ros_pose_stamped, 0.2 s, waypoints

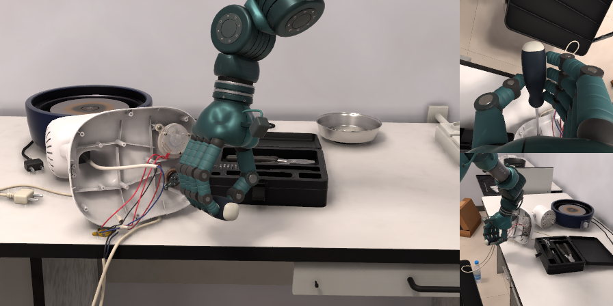R 410 415 95, -28 15 -95, -40 88 26, 24, tips 0 -24 145, 35 18 146, 12 19 145, -12 17 146, -35 16 146. Camera -571 403 510, 94 -1 -33, 0 -100 2
pose: {position: {x: 0.4102, y: 0.4147, z: 0.0953}, orientation: {x: 0.221, y: -0.962, z: -0.106, w: 0.120}}
gripper: {position: 0.0238}
thumb: {thumb_x: 0.0000, thumb_y: -0.0236, thumb_z: 0.1446}
index: {index_x: 0.0345, index_y: 0.0183, index_z: 0.1461}
middle: {middle_x: 0.0115, middle_y: 0.0192, middle_z: 0.1455}
ring: {ring_x: -0.0115, ring_y: 0.0175, ring_z: 0.1462}
little: {little_x: -0.0345, little_y: 0.0158, little_z: 0.1463}

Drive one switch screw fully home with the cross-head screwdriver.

pose: {position: {x: 0.4111, y: 0.4159, z: 0.0961}, orientation: {x: 0.230, y: -0.966, z: -0.044, w: 0.106}}
gripper: {position: 0.0092}
thumb: {thumb_x: 0.0000, thumb_y: 0.0040, thumb_z: 0.1333}
index: {index_x: 0.0345, index_y: 0.0062, index_z: 0.1418}
middle: {middle_x: 0.0115, middle_y: 0.0064, middle_z: 0.1416}
ring: {ring_x: -0.0115, ring_y: 0.0067, ring_z: 0.1424}
little: {little_x: -0.0345, little_y: 0.0059, little_z: 0.1429}
